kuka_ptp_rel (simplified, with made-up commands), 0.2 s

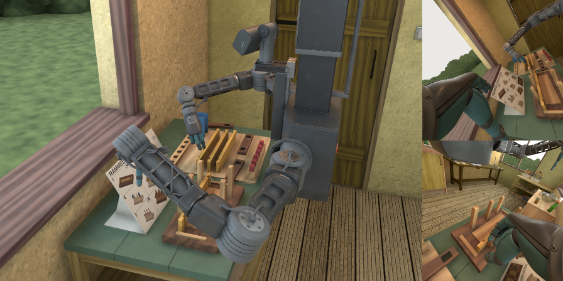R joints 95 56 -103 91 129 -86 -75, 458 -258 216, -21 -13 -97, -36 93 -5, 25, tips 15 27 125, 23 67 125, 6 67 125, -10 40 66. L joints 95 85 -73 107 128 -68 -37, 470 328 433, 13 -23 -96, -48 84 -26, 96, tips 15 12 123, 21 -106 124, 4 -106 125, -13 -107 122. Torso joints 396. Base. Camera -53 1332 1104, 25 -85 -46, -96 -28 0

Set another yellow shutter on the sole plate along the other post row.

R: PTP_REL {A1 0.79, A2 6.29, A3 -1.82, A4 0.48, A5 -0.35, A6 5.51, A7 5.70}
L: PTP_REL {A1 -0.09, A2 0.07, A3 -0.07, A4 0.06, A5 0.00, A6 0.12, A7 -0.11}
SET_torso({t1 1.1})
